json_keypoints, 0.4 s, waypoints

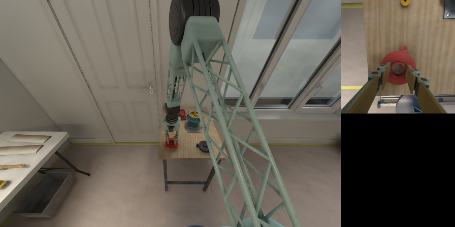R 679 202 64, 1 0 -100, -16 -99 0, 45. Base. Camera 65 210 830, 79 0 -61, 0 -100 0
{"arm": {"points": [677.9, 202.0, 184.2, 683.7, 233.8, 64.2, 673.3, 170.0, 64.2]}, "base": [0.0, 0.0, 0.000]}

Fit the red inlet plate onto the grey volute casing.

{"arm": {"points": [693.0, 189.6, 324.0, 683.4, 215.9, 204.1, 701.8, 163.3, 204.0]}, "base": [0.1, 0.1, 0.000]}
